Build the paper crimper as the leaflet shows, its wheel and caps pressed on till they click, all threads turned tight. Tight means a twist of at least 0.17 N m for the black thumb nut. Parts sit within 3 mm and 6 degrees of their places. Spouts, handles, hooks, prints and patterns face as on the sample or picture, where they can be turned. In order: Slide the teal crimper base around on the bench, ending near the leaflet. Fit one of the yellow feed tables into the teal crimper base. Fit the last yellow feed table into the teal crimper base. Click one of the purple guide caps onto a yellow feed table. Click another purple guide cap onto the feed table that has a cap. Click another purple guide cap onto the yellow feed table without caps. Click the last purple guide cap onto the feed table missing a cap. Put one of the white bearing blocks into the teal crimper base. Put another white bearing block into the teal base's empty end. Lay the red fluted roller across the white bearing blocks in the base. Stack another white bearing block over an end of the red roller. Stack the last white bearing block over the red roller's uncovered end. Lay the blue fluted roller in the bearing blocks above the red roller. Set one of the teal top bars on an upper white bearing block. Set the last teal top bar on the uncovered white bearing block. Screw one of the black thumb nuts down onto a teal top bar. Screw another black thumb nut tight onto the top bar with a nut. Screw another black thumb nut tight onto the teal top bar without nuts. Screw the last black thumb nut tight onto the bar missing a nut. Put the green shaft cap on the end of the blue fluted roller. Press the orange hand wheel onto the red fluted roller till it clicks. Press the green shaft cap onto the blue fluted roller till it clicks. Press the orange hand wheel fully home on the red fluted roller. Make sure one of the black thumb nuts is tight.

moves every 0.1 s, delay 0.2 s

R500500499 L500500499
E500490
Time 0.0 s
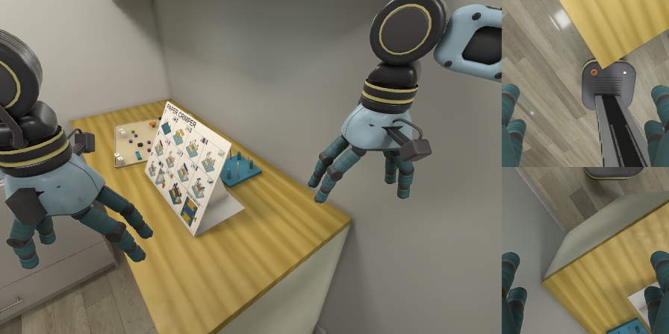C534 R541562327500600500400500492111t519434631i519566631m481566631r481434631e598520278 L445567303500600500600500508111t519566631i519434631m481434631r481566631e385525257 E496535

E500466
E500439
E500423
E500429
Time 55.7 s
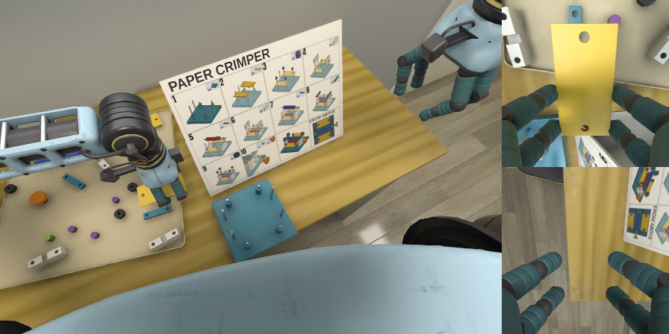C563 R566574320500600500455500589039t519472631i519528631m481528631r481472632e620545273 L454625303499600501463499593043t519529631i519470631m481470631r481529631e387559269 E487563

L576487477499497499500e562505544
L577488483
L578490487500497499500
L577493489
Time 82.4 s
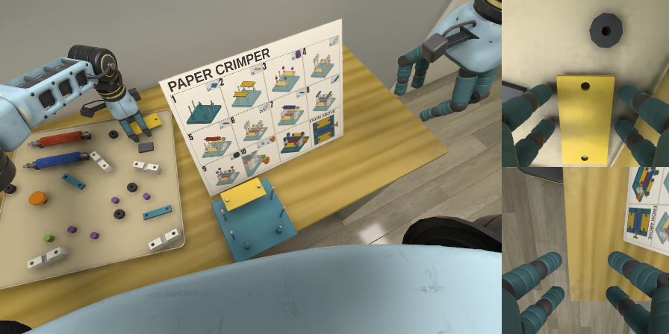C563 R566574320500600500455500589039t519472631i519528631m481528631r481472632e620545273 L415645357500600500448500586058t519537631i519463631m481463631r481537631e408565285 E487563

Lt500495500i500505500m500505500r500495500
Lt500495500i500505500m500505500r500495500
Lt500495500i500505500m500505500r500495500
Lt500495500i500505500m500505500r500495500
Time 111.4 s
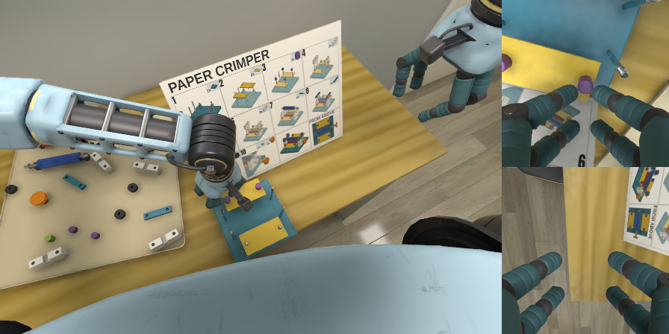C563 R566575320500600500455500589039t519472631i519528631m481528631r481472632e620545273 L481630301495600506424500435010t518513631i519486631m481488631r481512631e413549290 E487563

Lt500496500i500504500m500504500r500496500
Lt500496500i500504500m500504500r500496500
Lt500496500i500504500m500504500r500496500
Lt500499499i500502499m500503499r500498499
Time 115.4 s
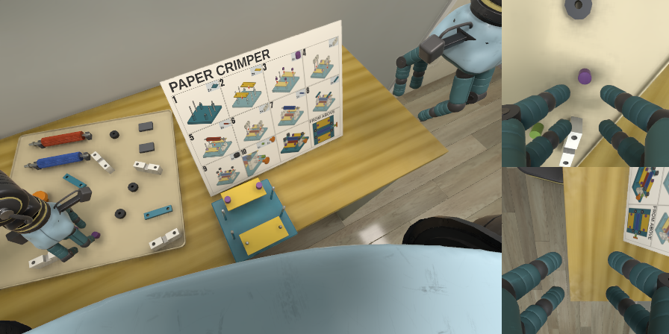C563 R566574321500600500455500589039t519472631i519528631m481528631r481472632e621545274 L403637277494600494568500427025t518521631i519479631m481479631r481521631e372552218 E487563

L500506499
L500513499
L500520500
L500523499
L500519499
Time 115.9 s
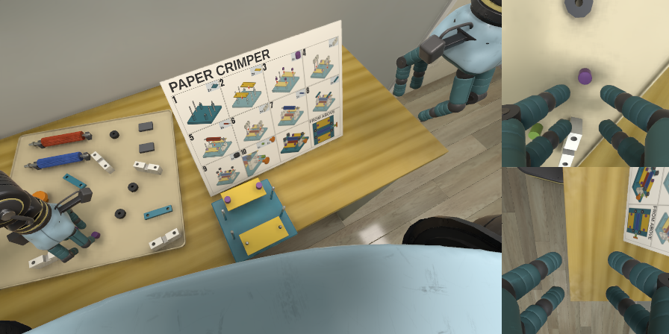C563 R566574321500600500455500589039t519472631i519528631m481528631r481472632e620545274 L402638276494600494569500427025t518521631i519479631m481479631r481521631e372552219 E487563

L500514499t500495500i500505500m500505500r500496500
hold
L500504499t500495500i500505500m500505500r500496500
Lt500495500i500505500m500505500r500496500
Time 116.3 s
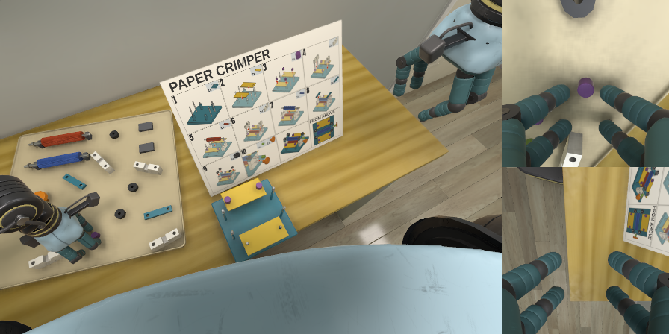C563 R566574321500600500455500589039t519472631i519528631m481528631r481472632e621545273 L402644276494600494568500427024t518520631i519479631m481480631r481520631e371552222 E487563

Lt500495500i500505500m500505500r500496500
Lt500494500i500505500m500505500r500496500
Lt500499499i500501500m500505500r500496500
Lm500505500r500496500
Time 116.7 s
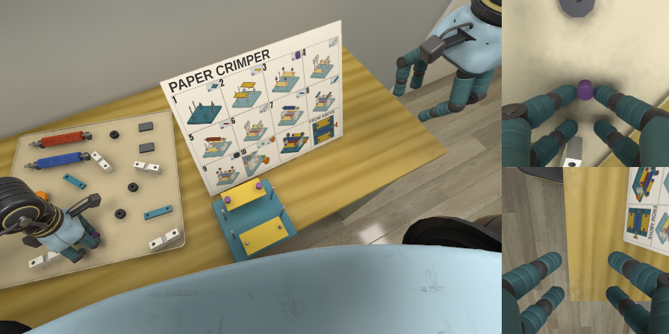C563 R566574321500600500455500589039t519472631i519528631m481528631r481472632e620545274 L402645276494600494568500427013t518514632i519485631m481486631r481515631e371552223 E487563

Li500500499m500505500r500496500
L500499499m500505500r500496500
L501488499t500499500m500504500r500496500
L504474501500502500500r500496500
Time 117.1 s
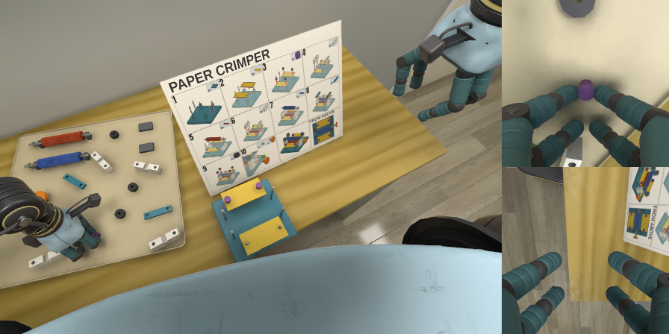C563 R566574321500600500455500589039t519472631i519528631m481528631r481472632e620545274 L402645277494600494568500427012t518515631i519486631m481492631r481511631e371552223 E487563

L516462507500508500500i500501500m500502499r500499500
L530457513500515500500t500495498i500509497m500509496r500492497
L545463520500520500500t500490496i500516494m500516492r500486493
L556472525500523500500t500488494i500519491m500519489r500482490
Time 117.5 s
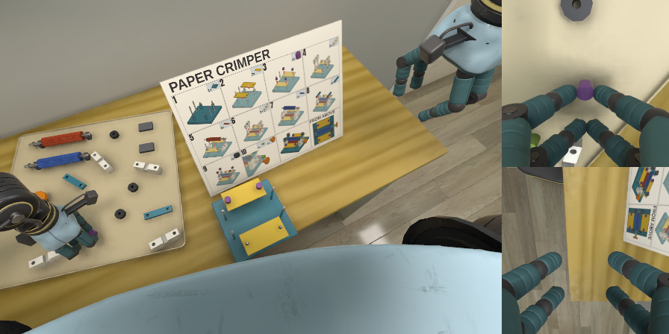C563 R566574321500600500455500589039t519472631i519528631m481528631r481472632e621545273 L404639277494600494567500426013t518514631i519485631m481494632r481508631e372552221 E487563

L563480527500524500500
L567485526500524500500t500488495r500482490
L569487521500523500500i500518492m500518490
L571488515500523499500
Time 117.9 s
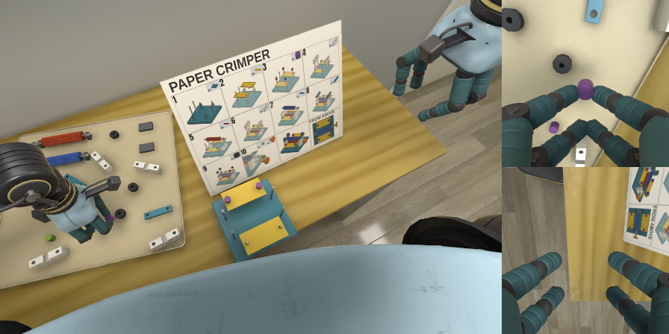C563 R566574321500600500455500589039t519472631i519528631m481528631r481472632e620545274 L416630283493600496552500414008t518512630i519487630m481496631r481507631e372550235 E487563

L573488508500523499500
L574488502500524499500
L574488497500524499500
L573488494500524499500
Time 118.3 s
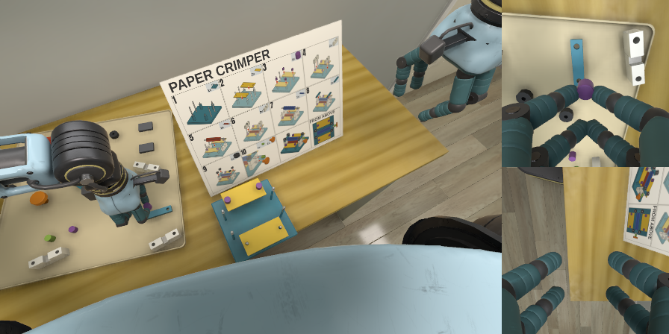C563 R566574320501600500455500589039t519472631i519528631m481528631r481472632e620545273 L440626290491600497526500403008t518512630i519487630m481496631r481507631e379550259 E487563

L573488492500523499500
L573488491500523499500
L573489491500523498500
L573489492500524498500
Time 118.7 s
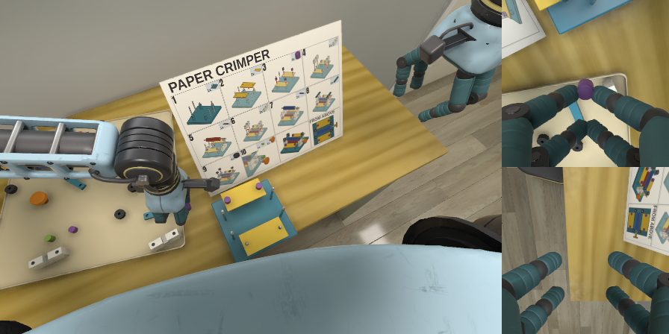C563 R566574320501600500455500589039t519472631i519528631m481528631r481472632e620545273 L462622290490600499501499400008t518512630i519487630m481496631r481507631e394550278 E487563

L573489492500524498500
L573490492500524499500
L572499492501523499500
L567510492501523499500
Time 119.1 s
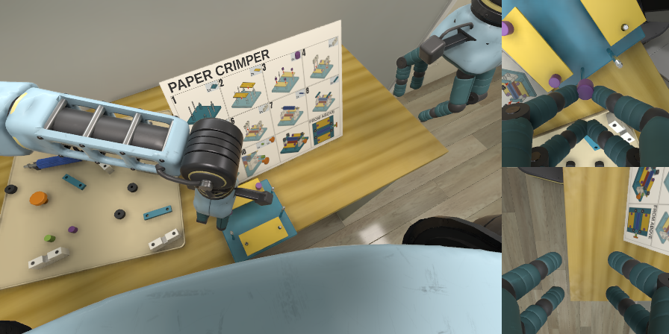C563 R566574320500600500455500589039t519472631i519528631m481528631r481472632e620545273 L485619288491600501476499403008t518512630i519487630m481496631r481507631e414551290 E487563

L551522493501521499500
L532530495500518499500
L515526498500512499500
L506518499
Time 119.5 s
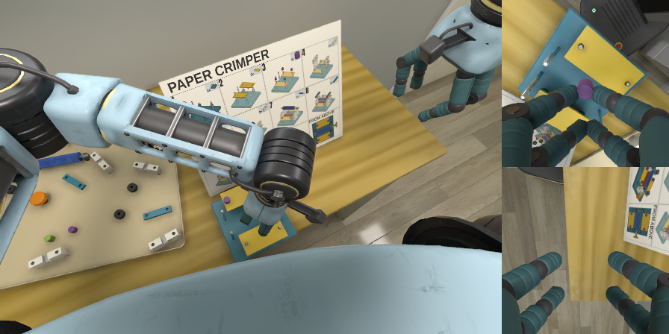C563 R566574320500600500455500589039t519472631i519528631m481528631r481472632e620545273 L505620286492600504453499412008t518512630i519487630m481496631r481507631e435552295 E487563

hold
hold
hold
hold
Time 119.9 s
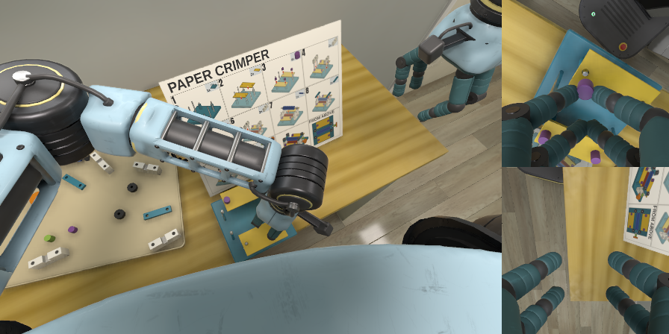C563 R566574320500600500455500589039t519472631i519528631m481528631r481472632e620545273 L509627286492600504444499417008t518512630i519487630m481496631r481507631e440555295 E487563

hold
hold
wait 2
L498500498
hold
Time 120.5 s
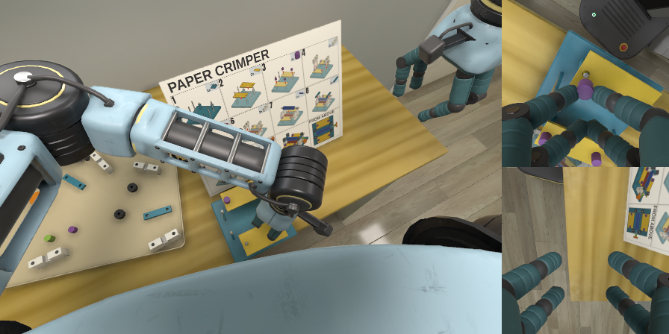C563 R566574320500600500455500589039t519472631i519528631m481528631r481472632e620545273 L510627286493600504444500417008t518512630i519487630m481496631r481507631e440556295 E487563

hold
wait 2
L501501499
L502503498501500500500t500489496i500519491
L502507498
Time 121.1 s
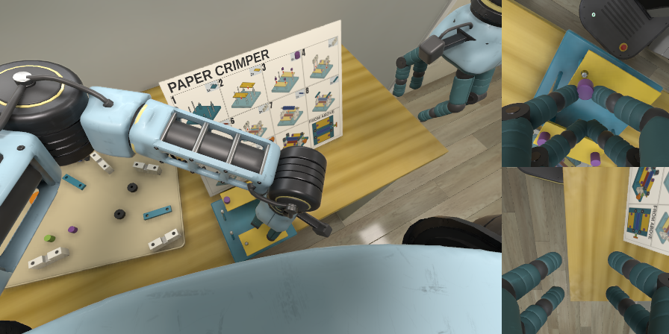C563 R566574320500600500455500589039t519472631i519528631m481528631r481472632e620545273 L509627286493600504444500417008t518512630i519487630m481496631r481507631e439556295 E487563

L501509498
L500509499
L499508499
L499508499
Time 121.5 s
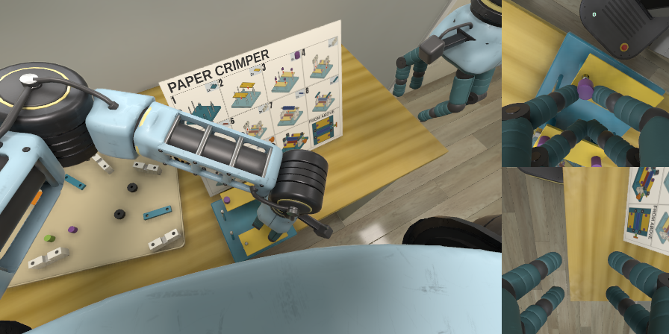C563 R566574320500600500455500589039t519472631i519528631m481528631r481472632e620545273 L510629285493600505444500417008t518512630i519488630m481496631r481507631e440556294 E487563

L499508499
L500506499
L500505499
hold
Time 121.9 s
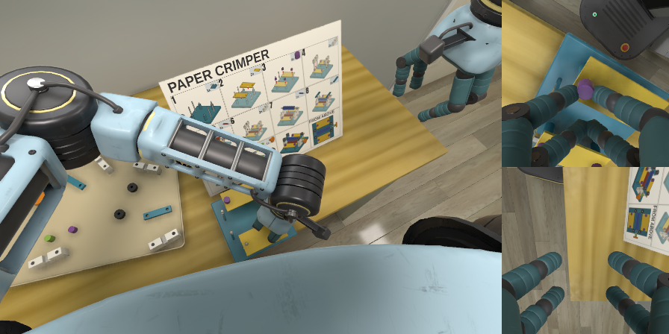C563 R566574320500600500455500589039t519472631i519528631m481528631r481472632e620545273 L510631285493600505444500417008t518512630i519488630m481496631r481507631e441557294 E487563

hold
hold
hold
Lt500492497i500514494m500514493r500486493
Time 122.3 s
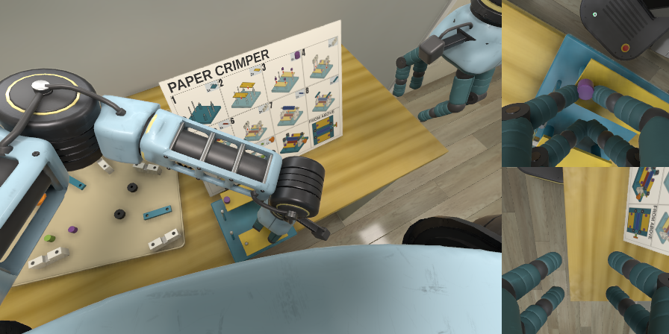C563 R566574320500600500455500589039t519472631i519528631m481528631r481472632e620545273 L510633286493600505444500417008t518512630i519488630m481496631r481507631e441558294 E487563

Lt500497499i500505498m500505498r500495498
Lt500501500i500499500m500499500r500501500
Lt500503500i500497500m500497500r500503500
Lt500505500i500495500m500495500r500505500
Lt500506500i500494500m500489500r500508500
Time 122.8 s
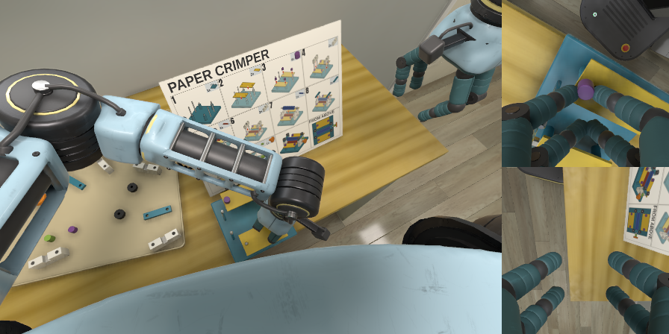C563 R566574320500600500455500589039t519472631i519528631m481528631r481472632e620545273 L510633286493600505444500417011t518514631i519487631m481495631r481508631e441558294 E487563

Lt500503500i500497500
Lt500499500i500500501m500492500
L499498498t500498500i500501500
L500492498
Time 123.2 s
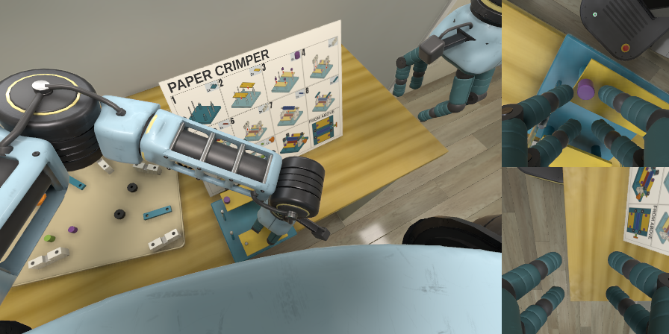C563 R566574320500600500455500589039t519472631i519528631m481528631r481472632e620545273 L510633286493600505444500417022t518519631i519481631m481487631r481515631e441558294 E487563

L500486498t500496500i500505500m500505500r500495500
L500486498m500505500
Lt500496500m500505500r500495500
Lt500496500i500505500m500505500r500495500
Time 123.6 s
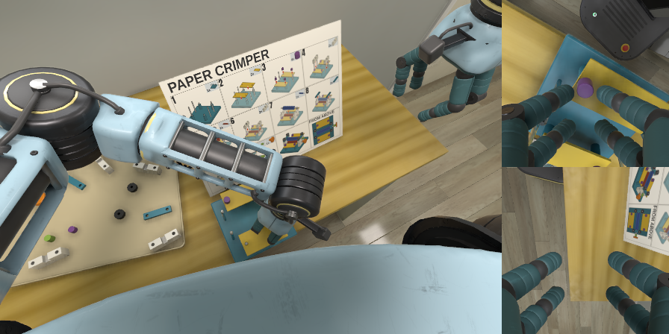C563 R566574320500600500455500589039t519472631i519528631m481528631r481472632e620545273 L510631285493600505444500417017t518517631i519483631m481484631r481516631e441557294 E487563

Lt500496500i500505500m500505500r500495500
Lt500496500i500505500m500505500r500495500
Lt500496500i500505500m500505500r500495500
Lt500496500i500505500m500504500r500496500
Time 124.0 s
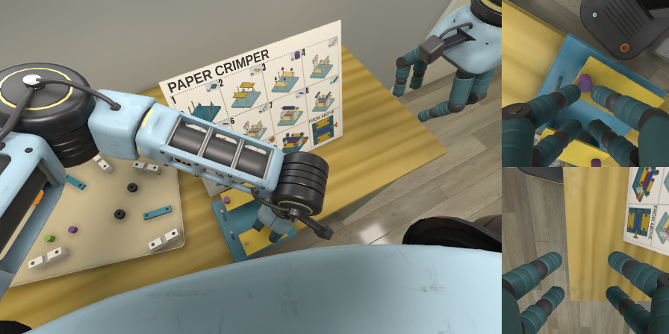C563 R566574320500600500455500589039t519472631i519528631m481528631r481472632e620545273 L510629285493600505444500417008t518512631i519488631m481489631r481511631e441556294 E487563

Lt500496500i500504500
L500502499t501500500i500502499m500503499r500497499
L500506499t500494497i500510495m500512495r500489495
L500509499t500497498i500506497m500508497r500492497
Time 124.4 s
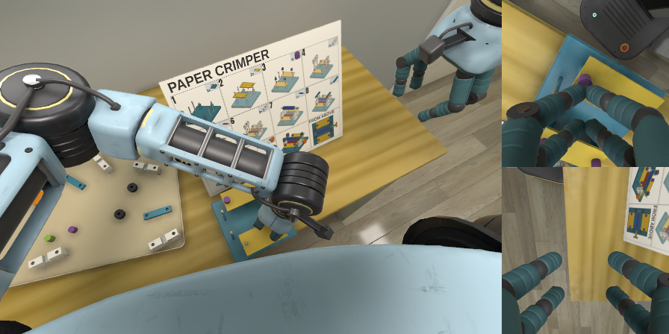C563 R566574320500600500455500589039t519472631i519528631m481528631r481472632e620545273 L510629285493600505444500417000t518507631i519493632m481493632r481507632e441556294 E487563

L499511499t500496498i500507497m500509496r500491496
L499513500t500495498i500508497m500510495r500490495
L498515500t500494498i500509497m500511495r500489495
L498515500t500493497i500510496m500512494r500488494
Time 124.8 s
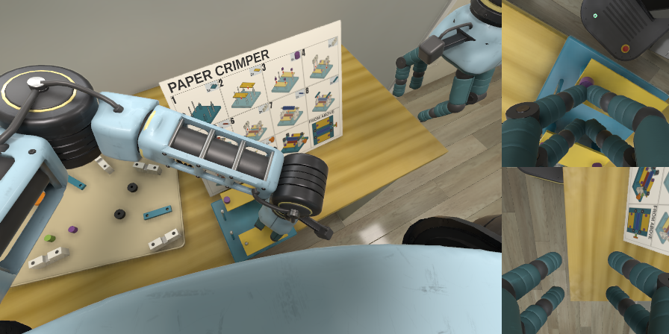C563 R566574320500600500455500589039t519472631i519528631m481528631r481472632e620545273 L511631285493600505444501417000t518507630i519495630m481494632r481506632e441557295 E487563

Lt500492497i500511496m500513494r500487494
Lt500491497i500512496m500515493r500485493
Lt500490496i500513495m500516492r500484492
Lt501489496i500514494m500517491r500483491
